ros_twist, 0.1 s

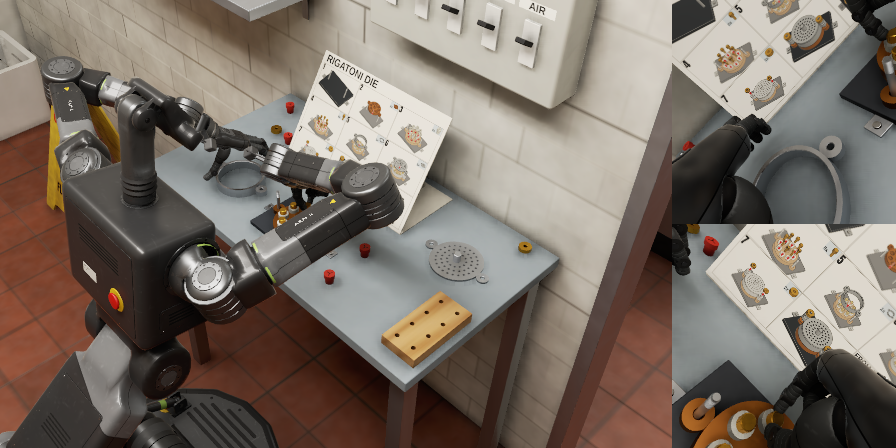R 472 15 55, 3 -1 -100, 98 22 3, 4, tips 17 32 124, 17 57 125, 6 45 63, -10 43 56, -22 42 51. L 432 234 46, 3 -1 -100, -97 25 -3, 96, tips 14 36 107, 21 -129 107, 4 -128 109, -12 -123 109, -31 -120 90. Base. Camera -430 -1054 1245, 51 54 -67, 73 -68 0

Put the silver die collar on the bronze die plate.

right_twist: {linear: {x: 0.000, y: 0.000, z: 0.000}, angular: {x: 0.00, y: 0.00, z: 0.00}}
right_gripper: {position: 0.000}
right_thumb: {thumb_x: 0.000, thumb_y: 0.000, thumb_z: 0.000}
right_index: {index_x: 0.000, index_y: 0.000, index_z: 0.000}
right_middle: {middle_x: 0.000, middle_y: 0.000, middle_z: 0.000}
right_ring: {ring_x: 0.000, ring_y: 0.000, ring_z: 0.000}
right_little: {little_x: 0.000, little_y: 0.000, little_z: 0.000}
left_twist: {linear: {x: 0.004, y: 0.004, z: -0.016}, angular: {x: 0.00, y: 0.00, z: 0.00}}
left_gripper: {position: 0.096}
left_thumb: {thumb_x: -0.005, thumb_y: -0.015, thumb_z: 0.011}
left_index: {index_x: -0.002, index_y: 0.002, index_z: 0.011}
left_middle: {middle_x: 0.000, middle_y: 0.000, middle_z: 0.000}
left_ring: {ring_x: 0.002, ring_y: 0.015, ring_z: 0.016}
left_little: {little_x: 0.001, little_y: 0.010, little_z: 0.015}
cmd_vel: {linear: {x: 0.000, y: 0.000}, angular: {z: 0.00}}
